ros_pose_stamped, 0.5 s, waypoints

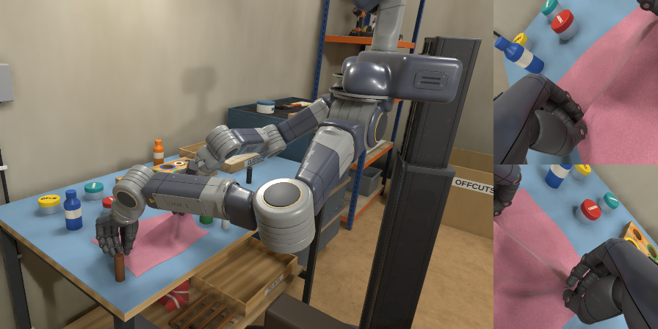R 496 177 55, 1 0 -100, 99 -13 1, 0, tips 18 37 122, 21 56 124, 4 46 125, -12 47 121, -28 88 110. L 564 336 15, 2 0 -100, -81 59 -1, 0, tips 17 -41 122, 21 -55 125, 4 -48 125, -13 -47 122, -28 -49 109. Base. Camera 138 969 501, 21 -92 -33, -97 -24 7
right_pose: {position: {x: 0.4965, y: 0.1773, z: 0.0547}, orientation: {x: 0.753, y: 0.658, z: 0.001, w: 0.003}}
right_gripper: {position: 0.0000}
right_thumb: {thumb_x: 0.0175, thumb_y: 0.0375, thumb_z: 0.1220}
right_index: {index_x: 0.0206, index_y: 0.0562, index_z: 0.1237}
right_middle: {middle_x: 0.0040, middle_y: 0.0462, middle_z: 0.1254}
right_ring: {ring_x: -0.0121, ring_y: 0.0470, ring_z: 0.1213}
right_little: {little_x: -0.0278, little_y: 0.0883, little_z: 0.1095}
left_pose: {position: {x: 0.5640, y: 0.3357, z: 0.0150}, orientation: {x: -0.454, y: 0.891, z: -0.003, w: 0.007}}
left_gripper: {position: 0.0000}
left_thumb: {thumb_x: 0.0167, thumb_y: -0.0407, thumb_z: 0.1222}
left_index: {index_x: 0.0205, index_y: -0.0550, index_z: 0.1250}
left_middle: {middle_x: 0.0039, middle_y: -0.0477, middle_z: 0.1252}
left_ring: {ring_x: -0.0125, ring_y: -0.0472, ring_z: 0.1218}
left_little: {little_x: -0.0275, little_y: -0.0491, little_z: 0.1093}
base: {forward: 0.0000, left: 0.0000, turn_left: 0.000}

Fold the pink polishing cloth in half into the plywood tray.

right_pose: {position: {x: 0.4964, y: 0.1773, z: 0.0547}, orientation: {x: 0.753, y: 0.658, z: 0.001, w: 0.003}}
right_thumb: {thumb_x: 0.0168, thumb_y: 0.0440, thumb_z: 0.1197}
right_index: {index_x: 0.0205, index_y: 0.0547, index_z: 0.1225}
right_middle: {middle_x: 0.0044, middle_y: 0.0425, middle_z: 0.1235}
right_little: {little_x: -0.0277, little_y: 0.0895, little_z: 0.1094}
left_pose: {position: {x: 0.5620, y: 0.3366, z: 0.0224}, orientation: {x: -0.454, y: 0.891, z: -0.002, w: 0.005}}
left_thumb: {thumb_x: 0.0168, thumb_y: -0.0530, thumb_z: 0.1173}
left_index: {index_x: 0.0199, index_y: -0.0447, index_z: 0.1209}
left_middle: {middle_x: 0.0041, middle_y: -0.0417, middle_z: 0.1222}
left_ring: {ring_x: -0.0125, ring_y: -0.0471, ring_z: 0.1218}
left_little: {little_x: -0.0274, little_y: -0.0490, little_z: 0.1093}
base: {forward: 0.0000, left: -0.0001, turn_left: 0.000}
